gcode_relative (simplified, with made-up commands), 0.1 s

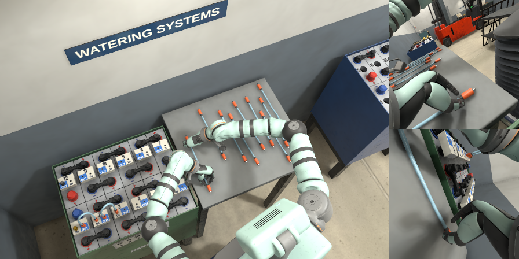R 620 -137 873, 43 -7 -90, 26 96 5, 14, tips 13 21 104, 12 58 105, 6 36 62. L 433 -80 871, -33 13 -93, 29 96 3, 5, tips 13 -27 105, 13 -52 105, 6 -37 62. Base. Camera 95 301 2394, 33 -29 -90, -63 -78 2

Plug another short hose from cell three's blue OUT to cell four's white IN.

T1 G91 G1 X1.1 Y0.1 Z-3.3 A-0.1 B-0.1 C0.3 S13.7
T2 G91 G1 X-0.2 Y-0.1 Z-3.2 A0.0 B0.0 C0.0 S5.1
